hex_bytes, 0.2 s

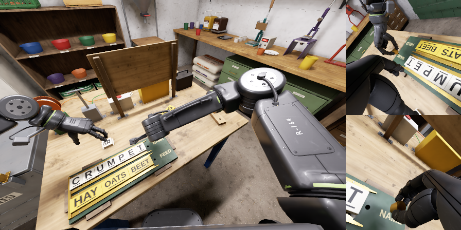R -93 455 298, 0 100 0, -33 1 95, 12, tips 13 26 104, 20 50 105, 5 51 105, -8 35 47, -18 35 42. L -314 391 236, 1 100 0, -98 1 -21, 81, tips 13 11 103, 20 -89 104, 6 -90 105, -8 -34 55, -17 -33 50. Base. Camera 539, 0 72 69, 100 0 0

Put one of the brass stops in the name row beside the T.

8967EE8D7800800800FE27F37FC7FE80181380C800800800800800800800800800800800800800800800000800800800800800800800800800800800800800800800800800800
